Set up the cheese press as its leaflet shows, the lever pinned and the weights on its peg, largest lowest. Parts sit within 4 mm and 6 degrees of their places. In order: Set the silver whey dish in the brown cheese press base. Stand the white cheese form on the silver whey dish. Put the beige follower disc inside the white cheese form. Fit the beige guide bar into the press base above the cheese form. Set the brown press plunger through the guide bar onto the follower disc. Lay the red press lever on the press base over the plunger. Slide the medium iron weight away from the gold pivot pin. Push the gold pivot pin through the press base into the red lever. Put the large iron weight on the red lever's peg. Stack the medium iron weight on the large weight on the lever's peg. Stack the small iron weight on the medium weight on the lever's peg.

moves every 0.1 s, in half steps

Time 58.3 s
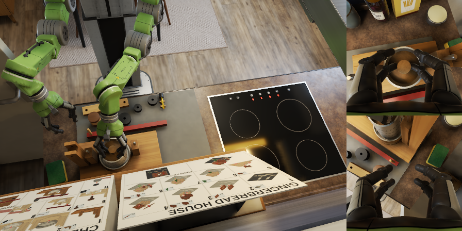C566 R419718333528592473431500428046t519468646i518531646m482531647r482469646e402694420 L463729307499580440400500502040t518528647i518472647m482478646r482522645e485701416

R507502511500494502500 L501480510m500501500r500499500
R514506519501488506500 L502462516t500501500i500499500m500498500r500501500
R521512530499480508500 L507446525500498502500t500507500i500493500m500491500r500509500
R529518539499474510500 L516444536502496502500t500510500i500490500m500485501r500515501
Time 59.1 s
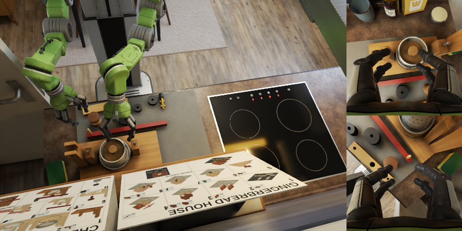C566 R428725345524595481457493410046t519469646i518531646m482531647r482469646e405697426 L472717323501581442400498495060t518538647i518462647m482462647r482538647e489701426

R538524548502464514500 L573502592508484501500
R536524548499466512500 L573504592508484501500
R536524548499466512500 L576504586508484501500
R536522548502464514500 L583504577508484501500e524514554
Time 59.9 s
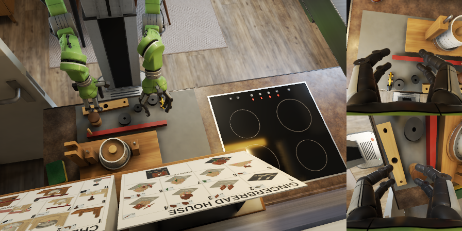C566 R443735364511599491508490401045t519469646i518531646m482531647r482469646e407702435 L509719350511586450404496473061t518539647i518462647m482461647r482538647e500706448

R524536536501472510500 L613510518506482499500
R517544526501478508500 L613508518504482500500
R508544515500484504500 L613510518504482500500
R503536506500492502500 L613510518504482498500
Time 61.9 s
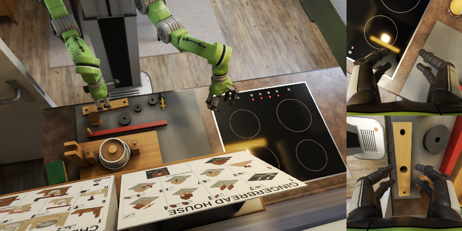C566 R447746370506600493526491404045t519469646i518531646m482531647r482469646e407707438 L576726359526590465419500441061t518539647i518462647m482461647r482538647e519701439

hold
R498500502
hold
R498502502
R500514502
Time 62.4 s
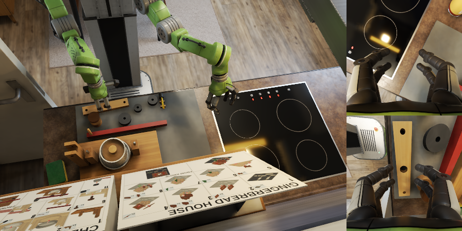C566 R447747370506600493526491404045t519469646i518531646m482531647r482469646e407707438 L576726360526590465419500441061t518539647i518462647m482461647r482538647e518701439

R500530500
R500536500
R498534500
R498528502
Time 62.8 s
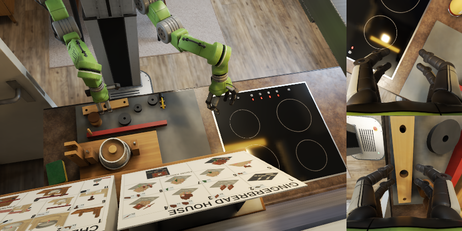C566 R447754369506600493526492404045t519469646i518531646m482531647r482469646e406711439 L576726359526590465419500441061t518539647i518462647m482461647r482538647e518701439

R498524502
R498514502
hold
hold
Rt500502500i500498500m500497500r500502501
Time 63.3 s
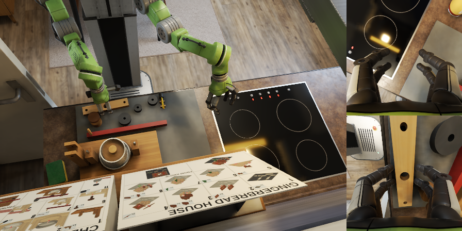C566 R447756369506600493526492404045t519469646i518531646m482531647r482470646e406712439 L576726360526590465419500441061t518539647i518462647m482461647r482538647e518701439

Rt500504500i500495500m500495500r500504501
Rt500504500m500495500
Rt500504500i500495500m500495500r500505500
Rt500504500i500495500m500495500r500505500
Rt500499500i500501500m500500499r500505500
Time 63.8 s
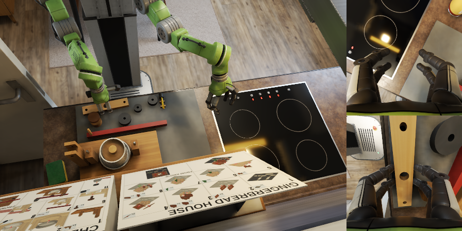C566 R447756370506600493526492404038t519473647i518527647m482526647r482473647e406712439 L576726360526590465419500441061t518539647i518462647m482461647r482538647e518701439

Rt500509498i500487497m500487496r500513497
Rt500518494i500475491m500475490r500525491
Rt500523492i500468487m500468487r500531487
Rt500520492i500471488m500470488r500529488
Rt500519493i500473489m500472489r500527490
Rt500518493i500474490m500474490r500526490
Rt500517494i500475491m500474491r500525491
R498496500m500475491
R498482502498500498500
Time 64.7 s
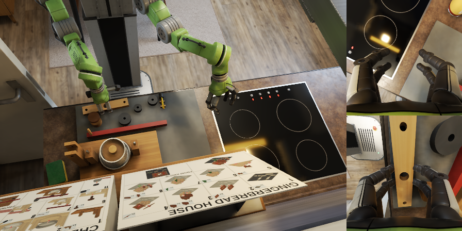C566 R447756369506600493526492404034t519475646i518525646m482525646r482474646e406712439 L576726360526590465419500441061t518539647i518462647m482461647r482538647e518701439

R498462502494500497500
R498444504490500497500
R500432502488500497500r500524491
R503422494484502498500i500476491
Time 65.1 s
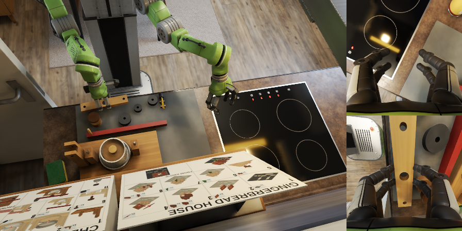C566 R447746369508599487526485405034t519475646i518525646m482525646r482474646e405709441 L576726359526590465419500441061t518539647i518462647m482461647r482538647e518701439

R506416483479502496500
R514418462481502496500e519492470 Le500498498
R522420443488504497500e536488444
R528428424494504499500e547474420
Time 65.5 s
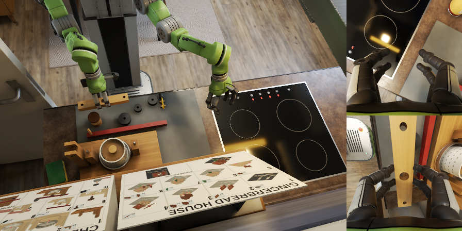C566 R450729362510596475524473407034t519475646i518525646m482525646r482474646e409706435 L576726360526590465419500441061t518539647i518462647m482461647r482538647e518701439

R531434416500502498500e548460408
R532440412502502500500
R532438412502504500500
R530446410504504500500
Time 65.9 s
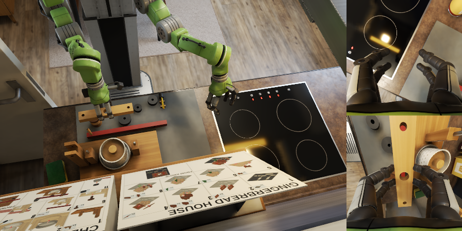C566 R457717343509597476522475406034t519475646i518525646m482525646r482474646e419696417 L576726359526590465419500441061t518539647i518462647m482461647r482538647e518700439

R528456404506502499500
R523472397510502501500
R516488396512502503500
R512500406512502501500
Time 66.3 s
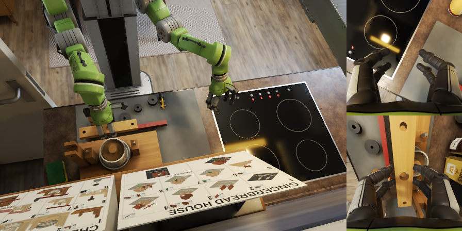C566 R462711323507599485520483404034t519475646i518525646m482525646r482474646e427681396 L576726360526590465419500441061t518539647i518462647m482461647r482538647e518700439

R508508425512502501500
R503514451508502501500
R497518474504502502500
R495516492502500500500
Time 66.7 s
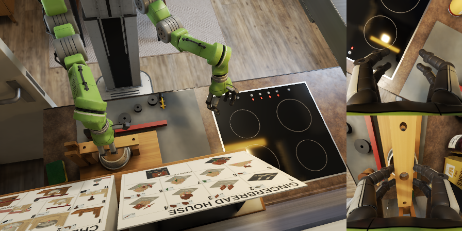C566 R463713311506600493519492402034t519475646i518525646m482525646r482474646e429674384 L576726359526590465419500441061t518539647i518462647m482461647r482538647e518701439

hold
R498500502
hold
hold
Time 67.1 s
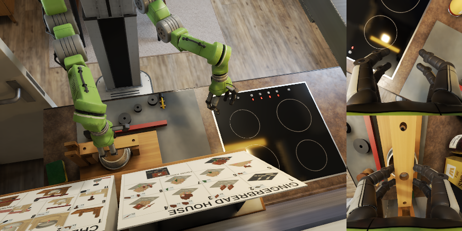C566 R463714311506600493519492402034t519475646i518525646m482525646r482474646e429674383 L576726360526590465419500441061t518539647i518462647m482461647r482538647e518700439

R498500502
R500502502
R500504500502498500500
R500506500
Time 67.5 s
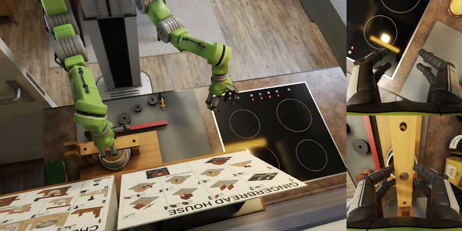C566 R463715310506600493520492402034t519475646i518525646m482525646r482474646e430674383 L576726360526590465419500441061t518539647i518462647m482461647r482538647e518700439

R498506502
R498510504
R498510502
R496508502
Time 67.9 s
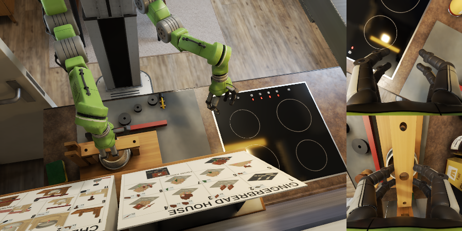C566 R464717310506600494520493402034t519475646i518525646m482524646r482474646e430675383 L576726360526590465419500441061t518539647i518462647m482461647r482538647e518700439

R496512502
R498512500
R498508500
R498508502
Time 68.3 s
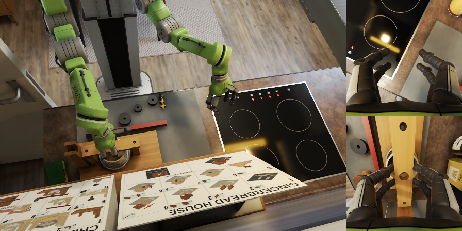C566 R463719310506600494520493402034t519475646i518525646m482524646r482474646e430676383 L576726359526590465419500441061t518539647i518462647m482461647r482538647e518700439

R498512502t500518494i500475491r500525491
R498510502
R498510502
R498510502
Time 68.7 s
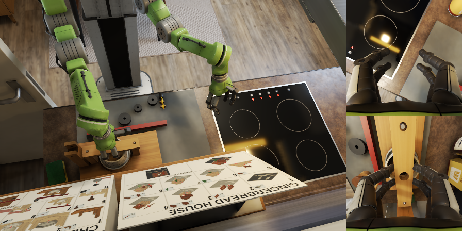C566 R464722310506600494520493402034t519475646i518525646m482524646r482474646e430678383 L576726360526590465419500441061t518539647i518462647m482461647r482538647e518700439

R498508502
R498504502
hold
hold
R498498502
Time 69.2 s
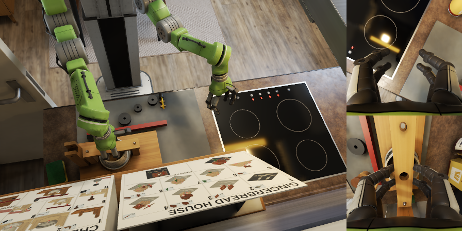C566 R464722310506600494520493402034t519475646i518525646m482524646r482474646e430678383 L576726360526590465419500441061t518539647i518462647m482461647r482538647e518700439

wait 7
Rt500513496i500482494m500483495r500518495
Rt500504499i500495499m500495499r500505499
Rt500499500i500501500m500501500r500499500
Rt500499500i500501500m500501500r500499500
Rt500498500i500501500m500501500r500499500
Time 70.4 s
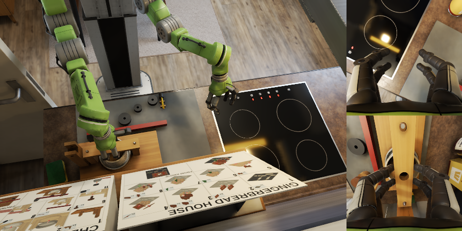C566 R464722310506600494520493402039t519472646i518527646m482527646r482472646e430678383 L576726359526590465419500441061t518539647i518462647m482461647r482538647e518700439

Rt500498500i500502500m500502500r500498500
Rt500496500i500504500m500504500r500496500
Rt500497500
Ri500503500m500503500r500498500
Rm500502500
hold
Ri500501500m500501500
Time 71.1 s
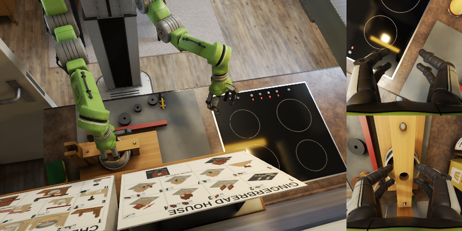C566 R464722310506600494520493402046t519469646i518531646m482531646r482468646e430678383 L576726360526590465419500441061t518539647i518462647m482461647r482538647e518700439

R498494502t500499500m500501500
R498476502496500500500
R496460504490502499500
R495454513486502498500
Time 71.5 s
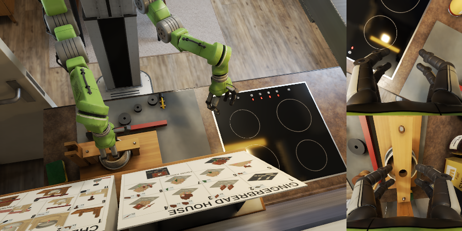C566 R464717310506599489519488403048t519468646i518532646m482532646r482468646e429677384 L576726359526590465419500441061t518539647i518462647m482461647r482538647e518700439

R490460521483504496500
R486472534479508492500
R479486547475514491500
R476492555473518491500
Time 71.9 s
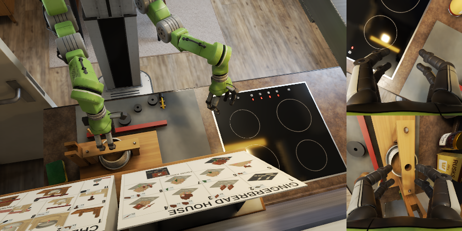C566 R461712317510596472512471405048t519468646i518532646m482532646r482468646e426685395 L576726359526590465419500441061t518539647i518462647m482461647r482538647e518700439

R474494559473520489500t500496500i500504500m500504500r500496500
R476496555480526486500t500494500i500506500m500506500r500494500
R477500549488532485500r500494500
R481502542496534484500
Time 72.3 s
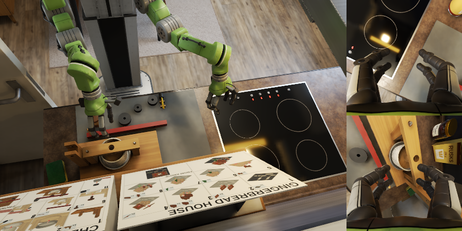C566 R457711327512590457490458410058t519462646i518537646m482537646r482463646e420696411 L576726360526590465419500441061t518539647i518462647m482461647r482538647e518700439

R482504538500534482500e482524538 Le500498498
R480504536500534482500
R480504538500534482500
R480506538500534482500
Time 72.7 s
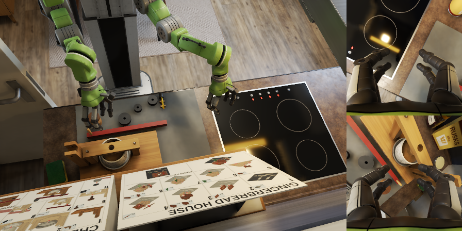C566 R453712335513588454463461416059t519462646i518537646m482537646r482462646e416701419 L576726359526590465419500441061t518539647i518462647m482461647r482538647e518700439

R478508537500532480500
R476512533500532480500
R475516529500532480500
R475520527502532480500
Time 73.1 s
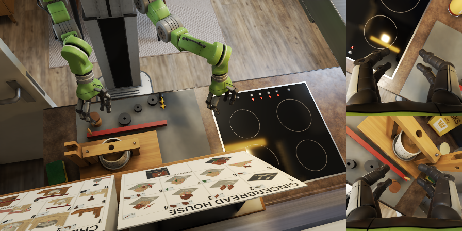C566 R449715341515585450440468427059t519462646i518537646m482537646r482462646e411704428 L576726360526590465419500441061t518539647i518462647m482461647r482538647e518700439

R473520527502532478500
R473518527500532478500
R473520529500532478500
R473520529500532478500
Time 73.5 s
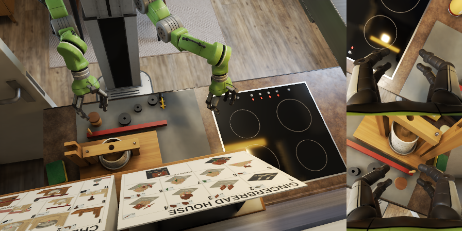C566 R443719347517583446420479443059t519462646i518537646m482537646r482462646e406708438 L576726359526590465419500441061t518539647i518462647m482461647r482538647e518700439

R473518527500530478500
R475518527502530480500
R477522525502530480500
R482532516500528482500
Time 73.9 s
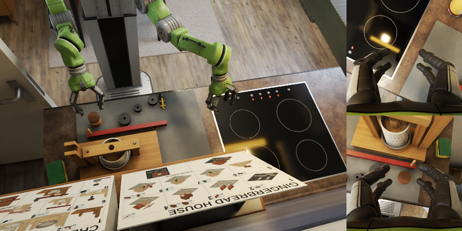C566 R439723351517580443408493462059t519462646i518537646m482537646r482462646e402710448 L576726360526590465419500441061t518539647i518462647m482461647r482538647e518700439

R487540508500522484500
R494540499501516488500
R498532496499510494500
R500518496
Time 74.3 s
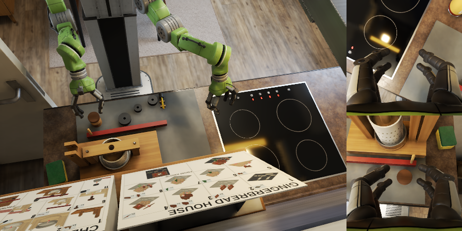C566 R438731351517579441404499472059t519462646i518537646m482537646r482462646e400713452 L576726359526590465419500441061t518539647i518462647m482461647r482538647e518700439

R500506500
R500498502500500498500
hold
R498498502
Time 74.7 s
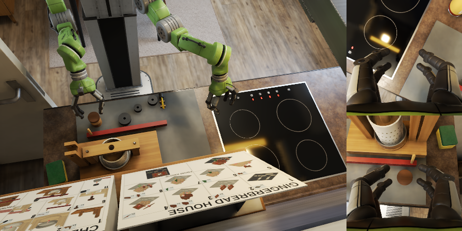C566 R438731351517579441404500472059t519462646i518537646m482537646r482462646e400713452 L576726360526590465419500441061t518539647i518462647m482461647r482538647e518700439

R498504500
R500518496
R503532492
R503536492
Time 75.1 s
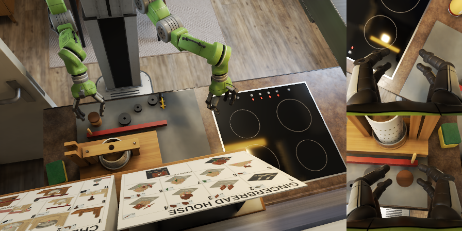C566 R438735349517579441404500472059t519462646i518537646m482537646r482462646e400714452 L576726360526590465419500441061t518539647i518462647m482461647r482538647e518700439

R501534492498498500500
R501530494
R502524496
R500512498
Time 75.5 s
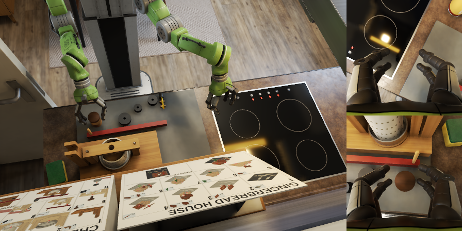C566 R439741348517579441404500471059t519462646i518537646m482537646r482462646e400716452 L576726360526590465419500441061t518539647i518462647m482461647r482538647e518700439

hold
hold
Rt500503500i500497500m500497500r500503500
Rt500509500i500495500m500495500r500509500
Rt500510500r500506500
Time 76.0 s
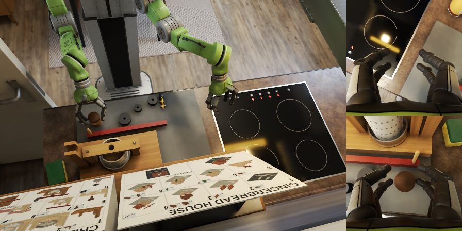C566 R439741348518579441404500471051t519467646i518534646m482534646r482467646e400716452 L576726360526590465419500441061t518539647i518462647m482461647r482538647e518700439

Rt500505500i500495500m500495500r500505500
Rt500503500i500495500m500495500r500504500
Ri500495500m500495500
Rt500502500i500497500m500497500
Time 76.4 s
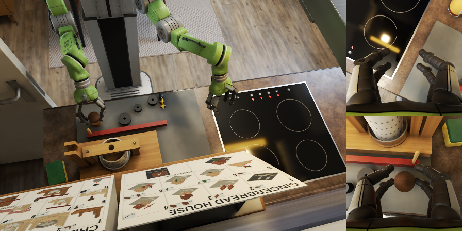C566 R439741348518579441404500471041t519472646i518529647m482532647r482469647e400716452 L576726359526590465419500441061t518539647i518462647m482461647r482538647e518700439

Rt500506499i500492498m500490498r500510498
Rt500510497i500486496m500484496r500517496
Ri500489497m500485496r500515496
Rt500495501i500505502m500496500r500503500
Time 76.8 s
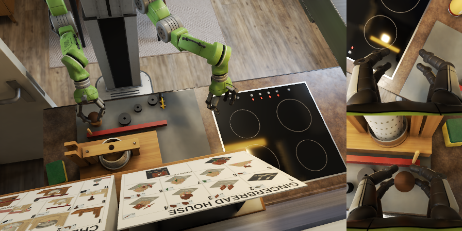C566 R439741348518579441404500471020t519481644i518518643m482530646r482470647e400716452 L576726359526590465419500441061t518539647i518462647m482461647r482538647e518700439

hold
hold
R498482502m500494500r500505500e503500494
R498460502r500505499e507496487
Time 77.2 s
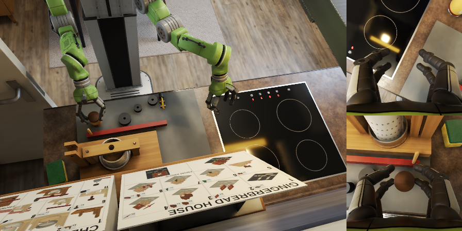C566 R439739348518579441404500471038t519473646i518527647m482531647r482469647e400716452 L576726360526590465419500441061t518539647i518462647m482461647r482538647e518700439

R498442498m500493499r500506499e510490479
R501432494500502500500m500493499r500507499
R504422481500504500500m500492499
R511412471500504500500r500508498
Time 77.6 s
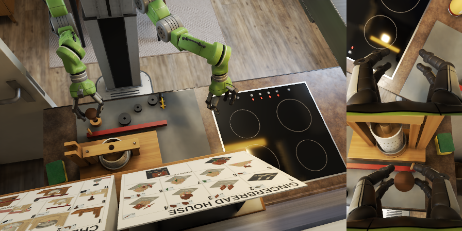C566 R440725345517578440404500473038t519473646i518527647m482530647r482469647e402713446 L576726360526590465419500441061t518539647i518462647m482461647r482538647e518700439

R514406460502506500500m500491498r500509498
R517402454502506500500e539460415
R526406447500506500500r500510498e544462407
R537416439498506500500m500490498e547462402
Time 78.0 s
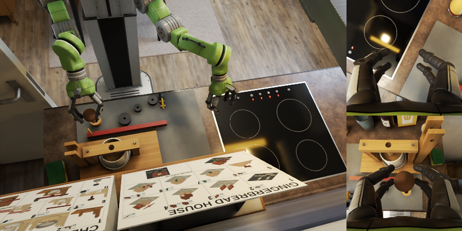C566 R444706334514579440403500477038t519473646i518527647m482530647r482469647e409705429 L576726359526590465419500441061t518539647i518462647m482461647r482538647e518700439

R550436428500508500500m500490497r500511497
R560458423500508500500m500489497
R566472422498506500500r500512497
R564478426498506498500
